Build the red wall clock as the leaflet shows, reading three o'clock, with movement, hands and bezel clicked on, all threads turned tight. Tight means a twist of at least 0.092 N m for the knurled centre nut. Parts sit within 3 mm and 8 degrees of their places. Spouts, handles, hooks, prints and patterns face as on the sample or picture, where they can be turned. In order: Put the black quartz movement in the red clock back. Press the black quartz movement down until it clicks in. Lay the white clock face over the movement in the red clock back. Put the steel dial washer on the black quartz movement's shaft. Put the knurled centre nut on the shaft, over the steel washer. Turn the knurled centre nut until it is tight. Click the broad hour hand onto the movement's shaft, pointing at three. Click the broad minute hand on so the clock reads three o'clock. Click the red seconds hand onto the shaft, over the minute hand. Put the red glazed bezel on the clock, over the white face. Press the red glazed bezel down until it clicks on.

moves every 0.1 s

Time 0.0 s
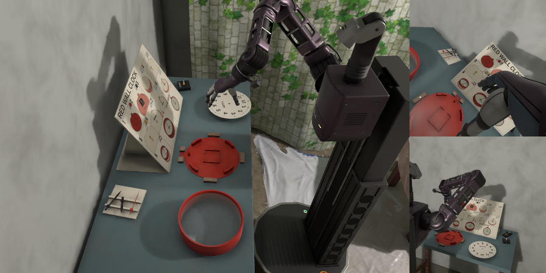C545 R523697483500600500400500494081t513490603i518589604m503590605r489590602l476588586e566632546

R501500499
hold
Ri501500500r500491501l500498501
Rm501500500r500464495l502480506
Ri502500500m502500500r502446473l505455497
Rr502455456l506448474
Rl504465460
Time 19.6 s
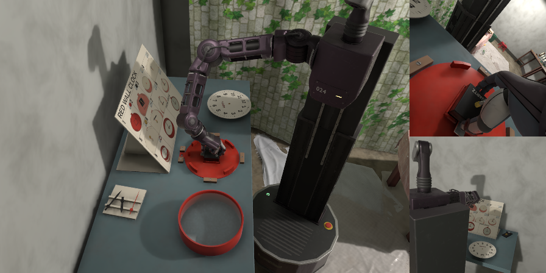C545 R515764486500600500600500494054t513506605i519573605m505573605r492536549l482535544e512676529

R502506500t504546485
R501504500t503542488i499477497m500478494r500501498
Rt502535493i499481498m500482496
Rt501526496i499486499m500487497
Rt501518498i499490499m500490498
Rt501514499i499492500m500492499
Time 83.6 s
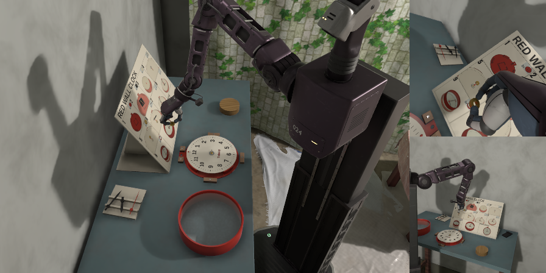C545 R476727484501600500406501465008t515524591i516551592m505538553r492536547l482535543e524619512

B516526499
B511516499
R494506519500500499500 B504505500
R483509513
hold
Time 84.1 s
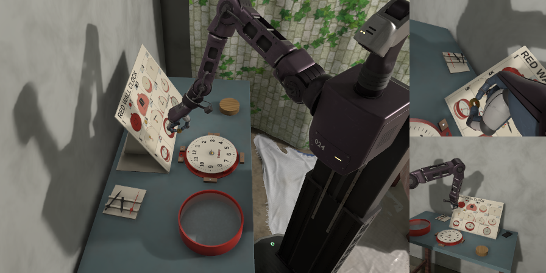C545 R481726477500600500407500464008t515524591i516551592m505538553r492536547l482535543e525623503

hold
R507496498500500501500
hold
hold
hold
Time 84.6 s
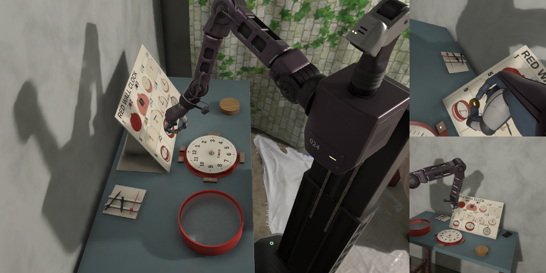C545 R480726476500600500406500465008t515524591i516551592m505538553r492536547l482535543e524622504

R497503503
hold
hold
R505502503500495500500
R506504504500490500500
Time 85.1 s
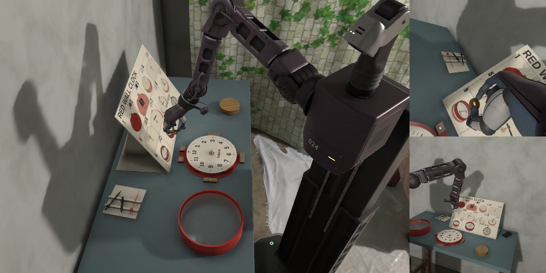C545 R480726476500600500407500464008t515524591i516551592m505538553r492536547l482535543e525623504

R505505505500488500500
R505505505499487500500
R506505505499487500500
R507504505500488500500e511513511
R506504507501489500500e515515513
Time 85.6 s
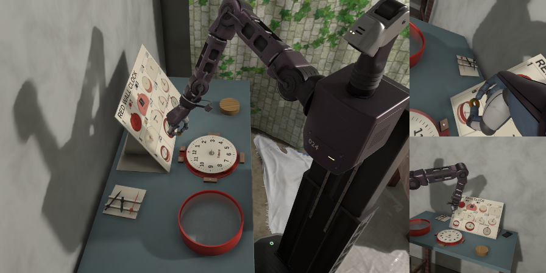C545 R483729476500600500418500442008t515524591i516551592m505538553r492536547l482535543e532629512

R504504510501491500500
R503504506500492500500
R503504504499492500500
R503504504499492500500
R502503504499492500500
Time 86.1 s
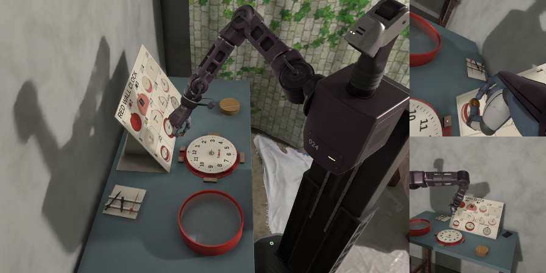C545 R485731478500600500429500430008t515524591i516551592m505538553r492536547l482535543e542640519

R503503504500492500500e499506500
R503504503500493500500
R503504503500493500500
R503504503499492500500
R504505504499490500500
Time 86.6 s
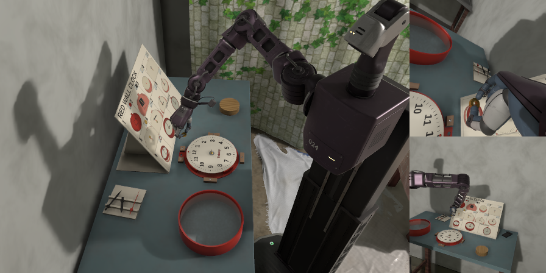C545 R487732478500600500439500420008t515524591i516551592m505538553r492536547l482535543e545644521

R509509505500480500500
R514513506500469500500
R516514506500463500500
R517514506500462500500e478506491
R517514506500462500500e471498488
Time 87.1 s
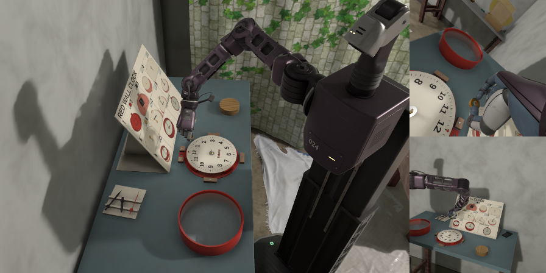C545 R494738480500600500489500401008t515524591i516551592m505538553r492536547l482535543e542651519

R517515505500462500500e467495485
R517515505500462500500t502507497i501492496e465496483
R517515505500462500500e469500482
R517515505500462500500
R517515505500462500500
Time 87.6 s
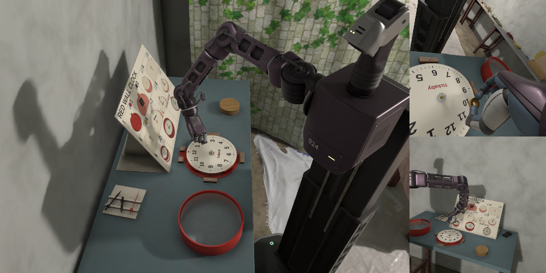C545 R502744482500600500550500413008t516524591i515551592m505538553r492536547l482535543e528650512

R517514506500462500500
R517514506500463500500
R517515505500463500500
R516515505500465500500
R513515504500471499500t500508496
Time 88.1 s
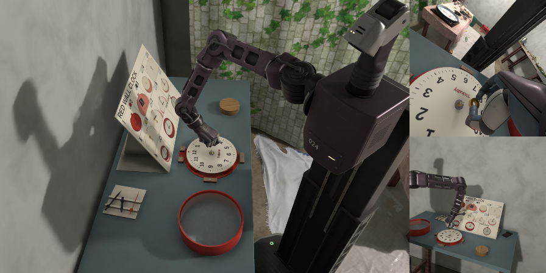C545 R511752484500600499594500466008t516524591i515551592m505538553r492536547l482535543e521654506

R510515503500478500500
R506513503500487500500
R503510502500494500500
hold
R501502502
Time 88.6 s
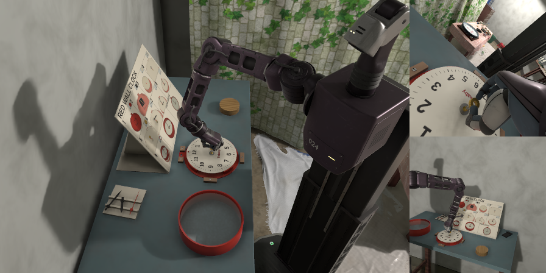C545 R515758485501600499600499494008t516524591i515551592m505538553r492536547l482535543e518656502

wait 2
R500501501
hold
R500502502
R500502504
Rt499507496
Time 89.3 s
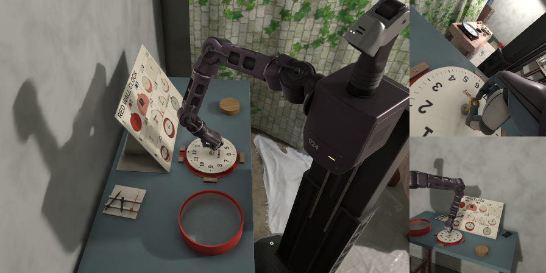C545 R515758486501600499600499494008t516524591i515551592m505538553r492536547l482535543e518656502

hold
hold
R500503500
R500505499500500501500
R500508499
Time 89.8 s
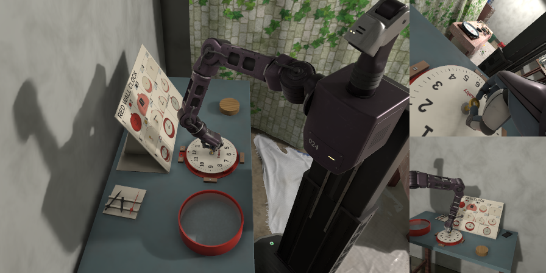C545 R515759485500600500600500494008t515524591i515551592m505538553r492536547l482535543e517657502

R500511500499500501500
R500511501
R500510501e496509494
R500508502e498508496
R501505502e498505497
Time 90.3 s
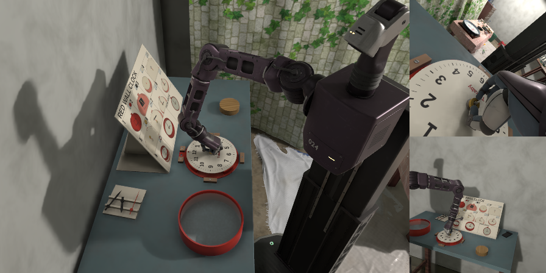C545 R515764485499600499600501494008t515524591i515551592m505538553r492536547l482535543e516660499

Re498503497
R500501501500502500500
R500502501500515500500
R500501500500529500500
R500501501500540500500
